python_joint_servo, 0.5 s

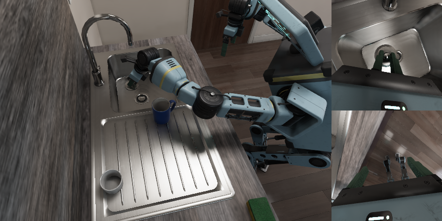R joints 143 1 -68 82 -73 114 -92, 430 46 1072, 0 0 -100, 0 -100 0, 110. L joints 137 38 -93 53 -98 72 -153, 757 406 962, 49 10 -87, 20 -98 0, 19. Torso joints 296. Camera 198 963 1714, 34 -52 -78, -84 -54 0
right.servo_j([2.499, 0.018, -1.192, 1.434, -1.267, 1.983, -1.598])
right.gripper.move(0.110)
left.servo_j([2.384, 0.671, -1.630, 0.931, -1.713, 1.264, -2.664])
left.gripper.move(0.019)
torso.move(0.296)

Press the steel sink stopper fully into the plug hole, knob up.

left.servo_j([2.260, 0.435, -1.705, 0.785, -1.837, 1.227, -2.238])
left.gripper.move(0.000)
